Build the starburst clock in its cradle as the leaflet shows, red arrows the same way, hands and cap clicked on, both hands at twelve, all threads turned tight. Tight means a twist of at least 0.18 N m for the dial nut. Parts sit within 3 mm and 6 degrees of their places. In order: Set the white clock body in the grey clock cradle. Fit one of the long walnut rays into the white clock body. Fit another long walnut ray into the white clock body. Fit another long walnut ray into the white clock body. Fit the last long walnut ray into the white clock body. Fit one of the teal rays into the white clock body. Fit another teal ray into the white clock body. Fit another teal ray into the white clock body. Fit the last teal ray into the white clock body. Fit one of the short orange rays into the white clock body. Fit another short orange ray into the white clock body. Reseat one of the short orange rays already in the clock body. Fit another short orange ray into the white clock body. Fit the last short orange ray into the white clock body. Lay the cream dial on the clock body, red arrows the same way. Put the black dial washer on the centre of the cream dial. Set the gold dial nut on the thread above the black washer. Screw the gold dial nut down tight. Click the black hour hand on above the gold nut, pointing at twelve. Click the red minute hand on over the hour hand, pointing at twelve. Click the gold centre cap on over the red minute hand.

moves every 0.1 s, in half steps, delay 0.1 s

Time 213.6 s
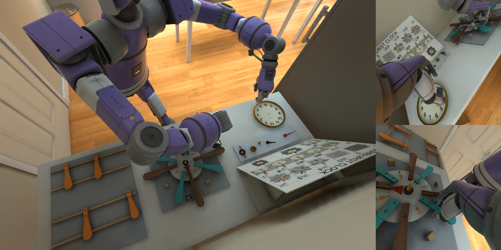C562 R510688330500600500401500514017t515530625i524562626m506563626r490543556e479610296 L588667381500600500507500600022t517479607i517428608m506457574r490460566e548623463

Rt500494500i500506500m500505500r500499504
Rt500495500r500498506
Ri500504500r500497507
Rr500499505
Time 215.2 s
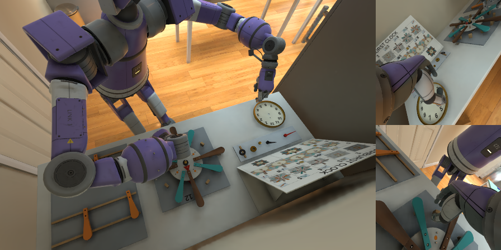C562 R475682320500600500452500588029t515525625i524569626m506569626r490540566e424604273 L588667381500600500507500600022t517479607i517428608m506457574r490460566e548623463

R388502471501582502500
R391502471501582502500
R391502471500584500500
R391500471500584500500
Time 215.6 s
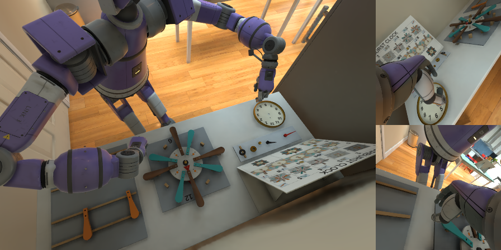C562 R451682313501600500514500599029t515525625i524569626m506569626r490540566e383597285 L588667381500600500507500600022t517479607i517428608m506457574r490460566e548623463

R392500470501582502500e367450615
R390502470501582502500e389452625
R393502472500580500500e413460628
R393502472498580501500e432466629
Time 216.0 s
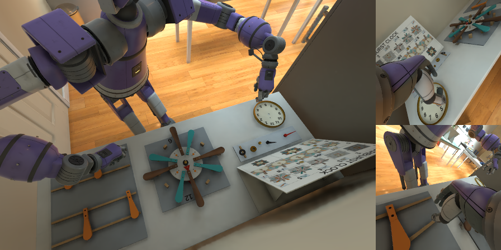C562 R427683307500600501570499571029t515525625i524569626m506569626r490540566e358587311 L588667381500600500507500600022t517479607i517428608m506457574r490460566e548623463

R417504477498564501500e457482599
R444512485501542502500
R469514490501522502500
hold
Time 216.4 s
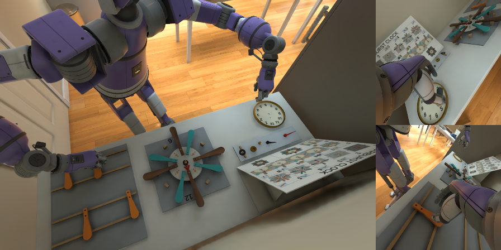C562 R411684303500600500593500537029t515525625i524569626m506569626r490540566e352585326 L588667381500600500507500600022t517479607i517428608m506457574r490460566e548623463

R497502499498502501500
hold
R501498502500500500500
hold
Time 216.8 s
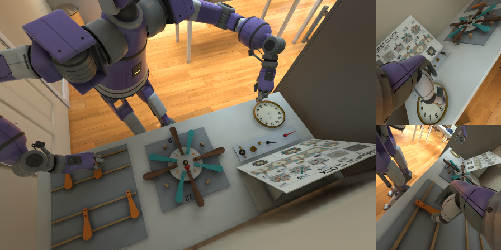C562 R411685302500600500594500535029t515525625i524569626m506569626r490540566e352585326 L588667381500600500507500600022t517479607i517428608m506457574r490460566e548623463

R500500500
hold
hold
R501516502
R503532505
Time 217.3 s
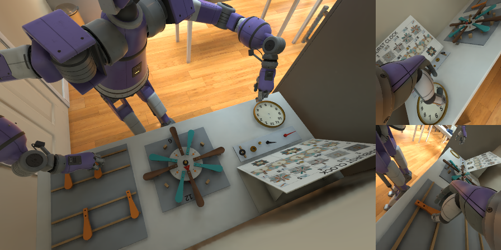C562 R411686303500600500594500535029t515525625i524569626m506569626r490540566e352586326 L588667381500600500507500600022t517479607i517428608m506457574r490460566e548622463

R502534504
R501530502
R500518500
hold
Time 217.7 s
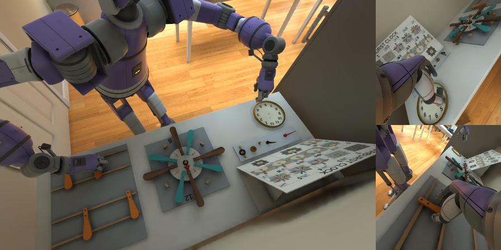C562 R411692303500600500594500535029t515525625i524569626m506569626r490540566e353589322 L588667381500600500507500600022t517479607i517428608m506457574r490460566e548623463

R500500500500502500500
hold
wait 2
Rt500506500i500494500m500494500
hold
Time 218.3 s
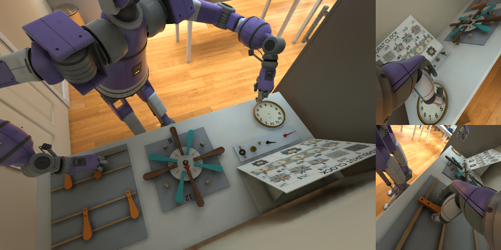C562 R411692303500600500594500534029t515525625i524568626m506569626r490540566e353589323 L588667381500600500507500600022t517479607i517428608m506457574r490460566e548623463

Rt500506500i500494500m500494500
Rt500505500i500494500m500494500
Rt500500499i500494499m500499499
Ri500493500
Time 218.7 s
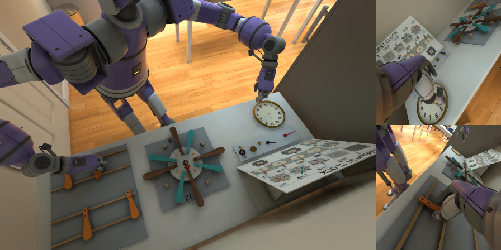C562 R411692303500600500594500534017t515530625i524561626m506563627r490540566e353589323 L588667381500600500507500600022t517479607i517428608m506457574r490460566e548623463

Rt500507498i499498499m500496498
Rt501513497i499498499m500494498r500500498
Rt502517496i499497498m500493498r500500497
Rt502514497i499495498
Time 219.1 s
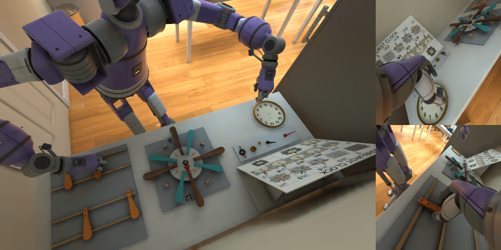C562 R411692303500600500594500534015t515531624i524560626m506562625r490540565e353589323 L588667381500600500507500600022t517479607i517428608m506457574r490460566e548623463

R500486500i499494498r500500497
R501462502500498500500m499492497r500500497
R520450512500488500500
R556454526500468500500t501513496r500500497
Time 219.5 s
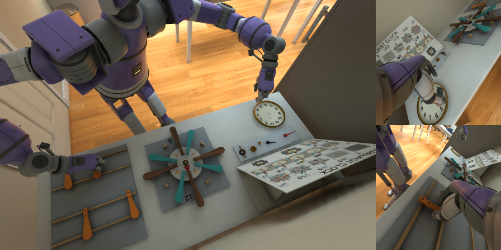C562 R411687303500600500594500535015t515531625i524560626m506562626r490540561e352585324 L588667381500600500507500600022t517479607i517428608m506457574r490460566e548622463

R585468538500452500500
R599486543500444500500t500513496r500501497
R603498542502442499500
R609500540502438499500
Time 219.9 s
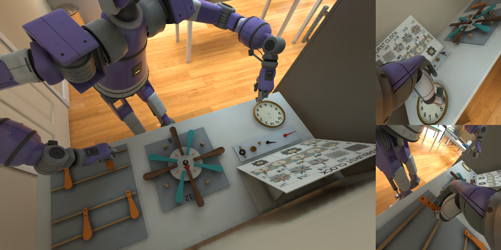C562 R430682312500600500575500566015t515531625i524560626m506562626r490541558e362587305 L588667381500600500507500600022t517479607i517428608m506457574r490460566e548623463

R612500537500438500500r500501498
R612500534500438500500
R612498529502438499500
R615498526502438499500e664546421
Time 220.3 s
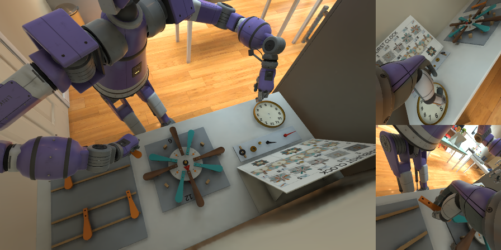C562 R454682320500600500536500593015t515531625i524560626m506562626r490542556e389600281 L588667381500600500507500600022t517479607i517428608m506457574r490460566e548622463

R617500522499438498500
R614500517499440498500
R615498514499440498500
R615498510500438500500
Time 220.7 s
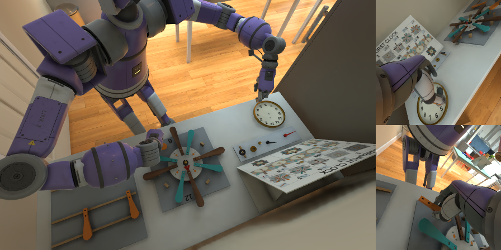C562 R479681324500600500491500600015t515531625i524560626m506562626r490542556e427607273 L588667381500600500507500600022t517479607i517428608m506457574r490460566e548623463

R616500507500438500500e667512525
R616500502499440498500e656506542
R614500499499442498500e643506556
R607500496499446498500e629504568
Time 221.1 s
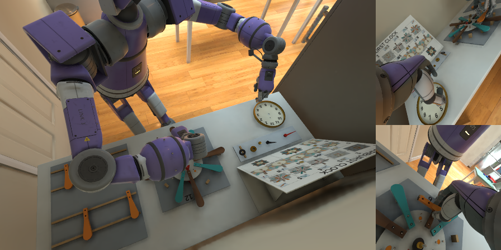C562 R504681325500600500447500585015t515531625i524560626m506562626r490542556e461609282 L588667381500600500507500600022t517479607i517428608m506457574r490460566e548623463

R587508496499454498500
R553518496499472498500
R523522496497486499500
R507512496
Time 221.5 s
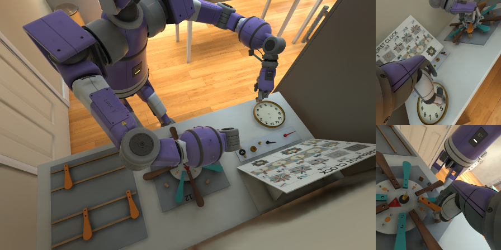C562 R520684325500600501425499566015t515531625i524560626m506562626r490542556e476611293 L588667381500600500507500600022t517479607i517428608m506457574r490460566e548623463

hold
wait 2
R500500500
hold
hold
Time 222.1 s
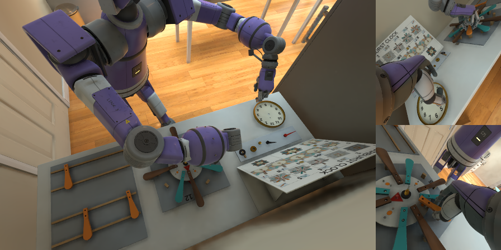C562 R520684325500600500424501565015t515531625i524560626m506562626r490542556e477611294 L588667381500600500507500600022t517479607i517428608m506457574r490460566e548623463

R500504500500492500500
R502508499500484500500
R501510502t499512496m500492496r499501500
R501510502500496500500
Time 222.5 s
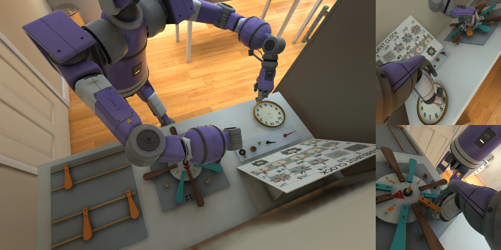C562 R521686325500600500420500560015t515531625i524560626m506562626r490542556e478612295 L588667381500600500507500600022t517479607i517428608m506457574r490460566e548623463

R500512500
R500510500
R500506500
hold
